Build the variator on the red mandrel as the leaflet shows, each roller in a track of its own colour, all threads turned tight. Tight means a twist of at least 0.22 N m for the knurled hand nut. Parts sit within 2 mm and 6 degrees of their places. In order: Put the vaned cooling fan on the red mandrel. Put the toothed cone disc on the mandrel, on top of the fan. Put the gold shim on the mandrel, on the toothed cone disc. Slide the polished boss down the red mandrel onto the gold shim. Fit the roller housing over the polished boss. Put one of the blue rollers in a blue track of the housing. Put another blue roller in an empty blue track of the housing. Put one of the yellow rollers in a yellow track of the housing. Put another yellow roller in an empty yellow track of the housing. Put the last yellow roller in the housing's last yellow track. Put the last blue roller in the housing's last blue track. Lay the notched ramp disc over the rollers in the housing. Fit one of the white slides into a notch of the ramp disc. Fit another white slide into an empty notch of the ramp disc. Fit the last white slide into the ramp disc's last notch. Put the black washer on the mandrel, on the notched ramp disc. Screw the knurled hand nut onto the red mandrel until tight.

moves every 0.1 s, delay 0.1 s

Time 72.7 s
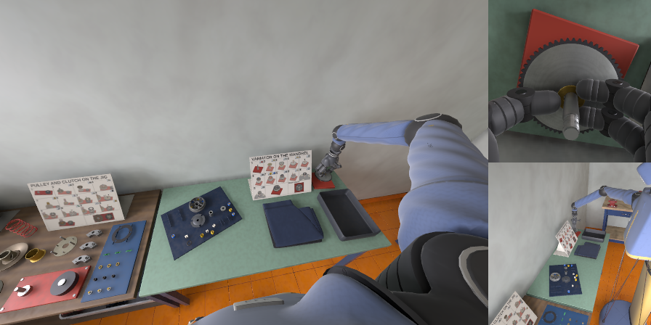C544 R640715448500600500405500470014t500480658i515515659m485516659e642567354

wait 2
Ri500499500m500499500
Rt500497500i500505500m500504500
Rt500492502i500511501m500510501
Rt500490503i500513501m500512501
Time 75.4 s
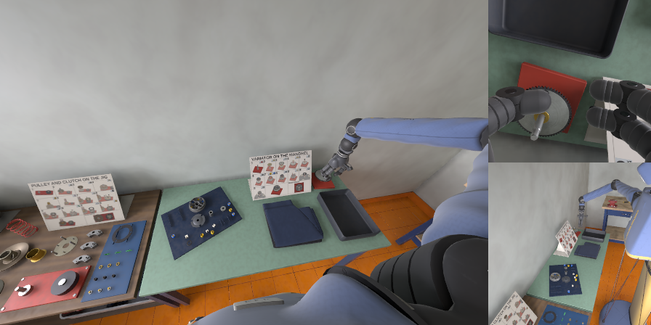C544 R633692419501600501405501470036t500470659i515528660m485528660e666553330

R455501464
R450500474
R447500481
R444500485e486500521
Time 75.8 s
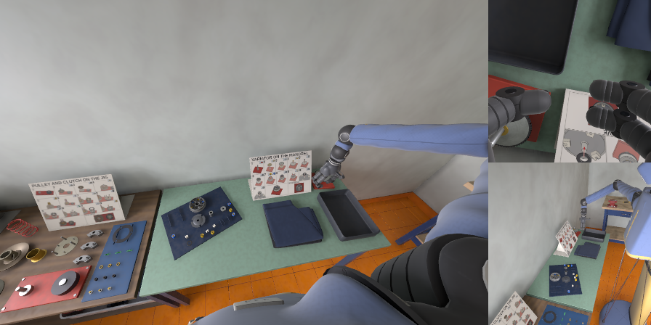C544 R615692406501600501405501470036t500470659i515528660m485528660e669554326

R444500488e483499524
R443499490e480501527
R444500491e478502528
R443500491
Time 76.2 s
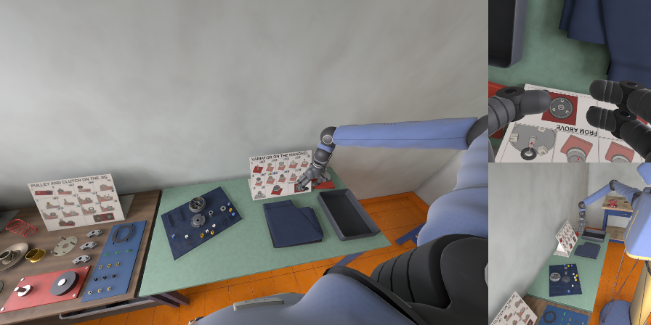C544 R592692401501600500405501470036t500470659i515528660m485528660e663553335

R443499491
R444499491
R444500491e470503530
R443500491e467502531
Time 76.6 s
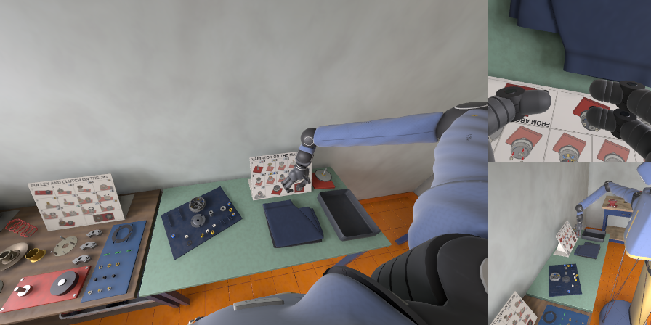C544 R569693398501600500405501470036t500470659i515528660m485528660e652555347

R444499492e465504530
R443499491e466505528
R443500490e462508528
R444501491e460509527
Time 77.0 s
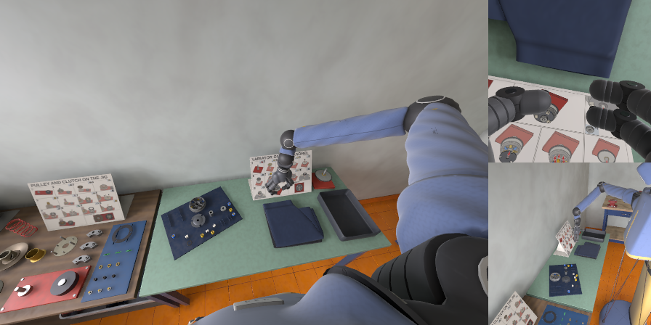C544 R546693394501600500405500470036t500470659i515528660m485528660e637556360

R444502491e459507526
R444503491e457507525
R444505490
R444508489
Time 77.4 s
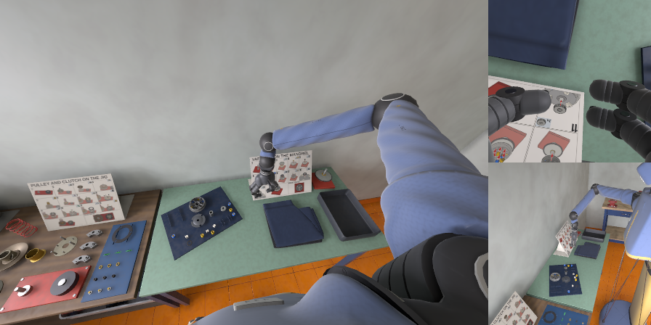C544 R523695390501600500405500470036t500470659i515528660m485528660e619558372

R445509489
R446512489e453514517
R446513490e452515515
R446516489e451516513
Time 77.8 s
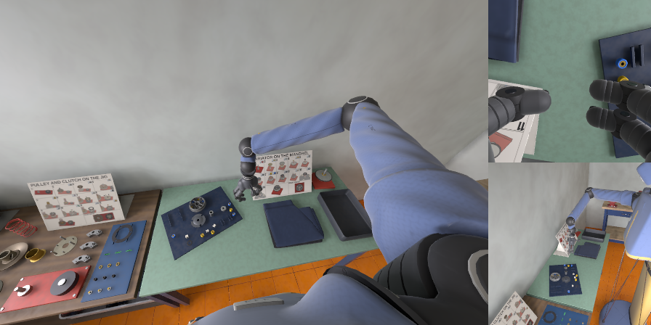C544 R501700386501600499405500470036t500470659i515528660m485528660e599564380

R447518488e451520510
R448518489e451518508
R449519488
R448519489
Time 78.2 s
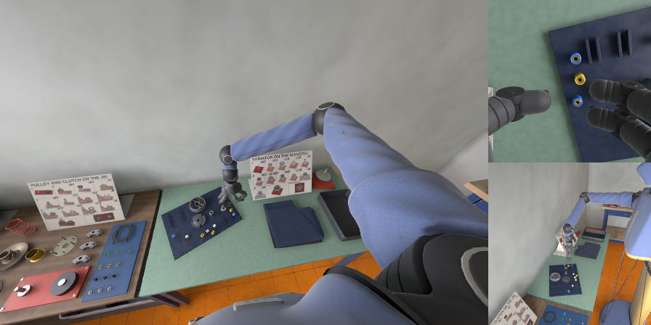C544 R479708382501600499405501470036t500470659i515528660m485528660e577571385

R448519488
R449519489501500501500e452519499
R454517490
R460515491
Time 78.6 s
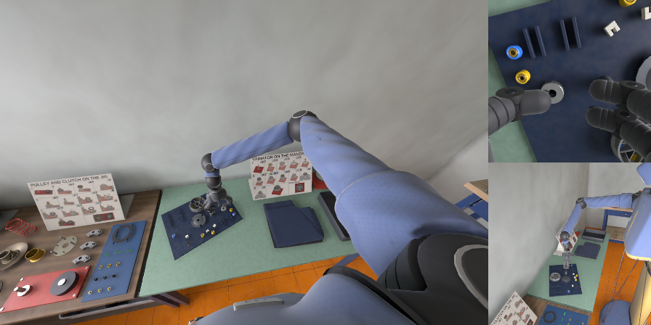C544 R458716378501600499405500470036t500470659i515528660m485528660e556579385

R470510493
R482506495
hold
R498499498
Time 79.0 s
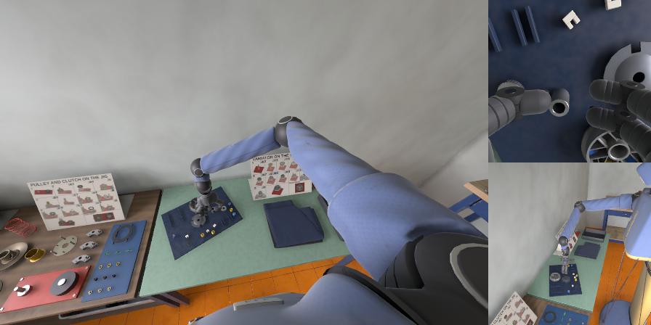C544 R448720375500600500405500470036t500470659i515528660m485528660e544585384

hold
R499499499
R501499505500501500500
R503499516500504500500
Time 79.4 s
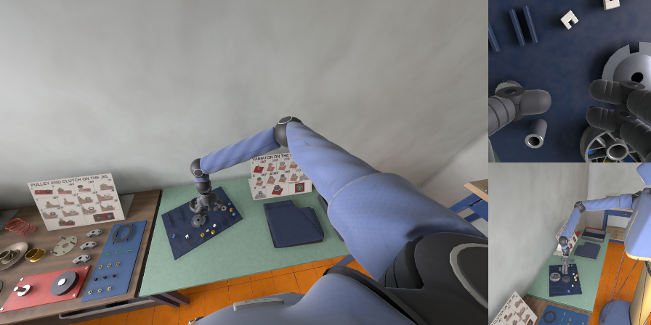C544 R447720375500600500405500470036t500470659i515528660m485528660e543585384

R506498528500507500500e506497501
R508498536500510500500e506497501
R508498537501510500500e505497501
R507499531501508500500
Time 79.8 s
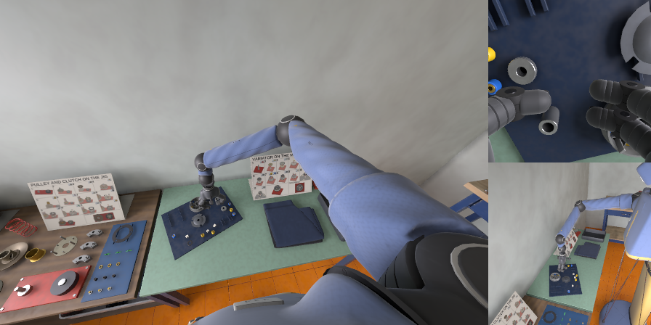C544 R450720388500600500402500481036t500470659i515528660m485528660e545584384

R504498519501505500500
R502498507
R500499500
R500499498500500500500
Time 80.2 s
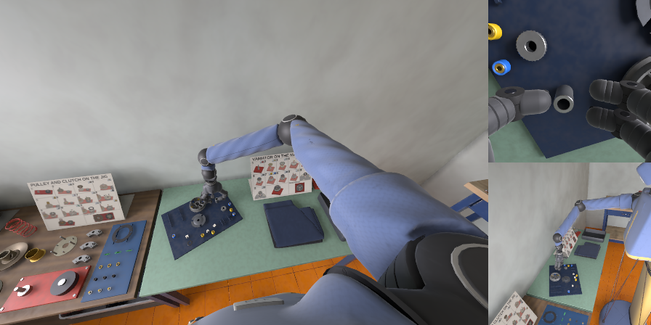C544 R452720395500600500401500487036t500470659i515528660m485528660e547583384

hold
hold
R500503505
R502508510
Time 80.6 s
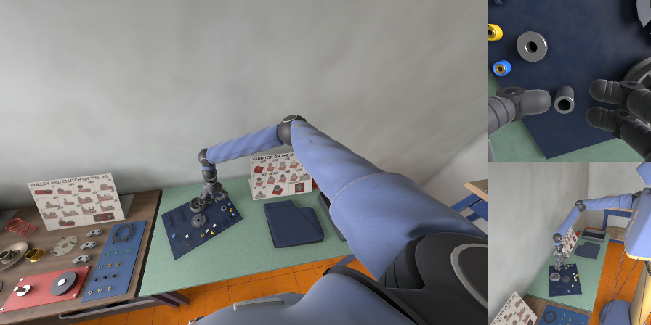C544 R452720395500600500401500487036t500470659i515528660m485528660e547583384

R502512510
R501513506
R500513502
R500511500
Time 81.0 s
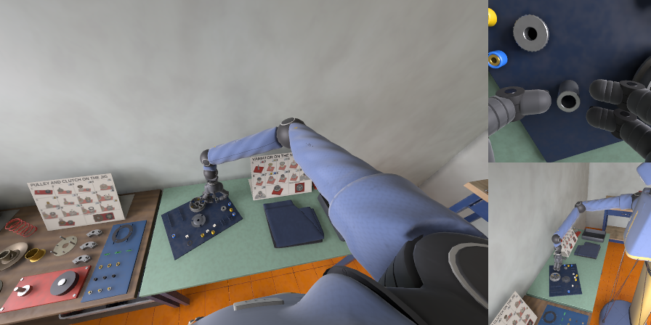C544 R453726399500600499401500487036t500470659i515528660m485528660e546586384

R500506499
hold
hold
hold
Rt500506500i500495500m500495500
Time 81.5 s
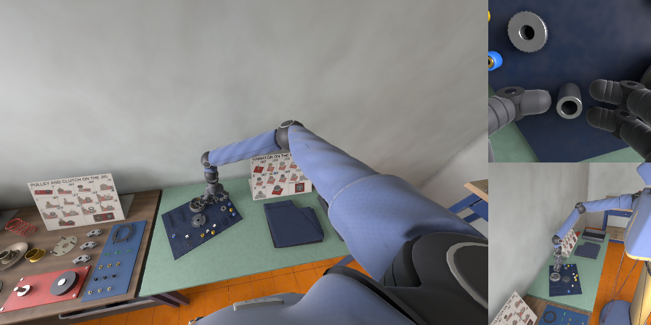C544 R453729399500600500401500487036t500470659i515528660m485528660e546588383

hold
Rm500495500
Rt500503500i500495500m500495500
Ri500495500m500495500
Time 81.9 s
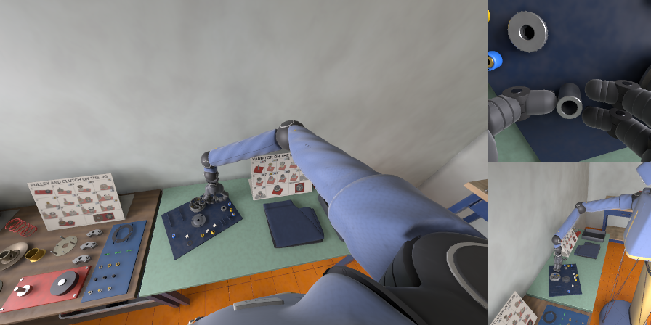C544 R453728399500600500401500487026t500476658i515524660m485524660e546588383

Rt500502500m500495500
Rt500503500i500495500m500495500
Rt500499500i500495500m500495500
Rm500495500
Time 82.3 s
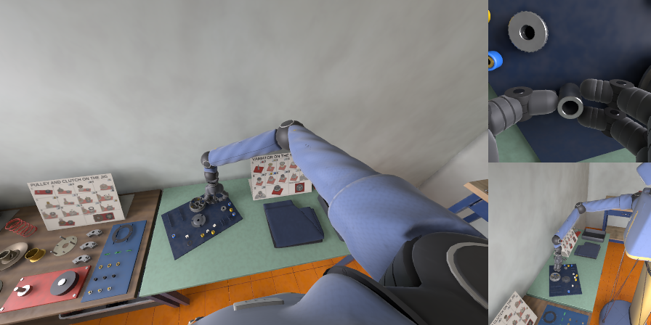C544 R453728399500600500401500487018t500478659i515518660m485518660e546588383

Ri500495500m500495500
Ri500495500m500495500
Rm500501500
Rt500504499i500500499m500499499
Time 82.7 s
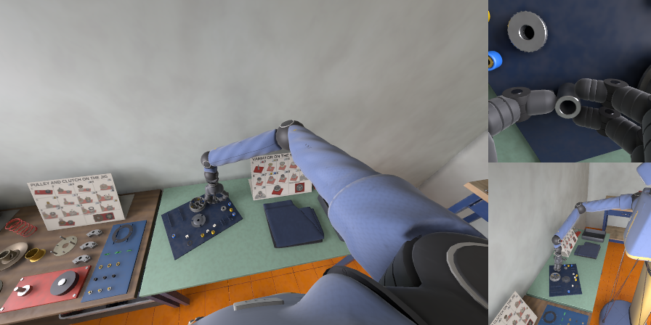C544 R453728399500600500401500487015t500475659i515513660m485513660e546588383

Rt500507497i500499498m500498498
Rt500508497i500498498m500496498
Rt500505498
R499496498i500496498
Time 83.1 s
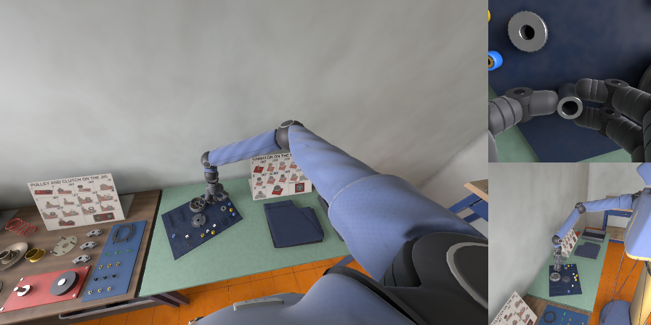C544 R453728399500600500401500487013t500478658i515514660m485514660e546588383

R499492498
R499487499
R500482499m500495498
R500480499
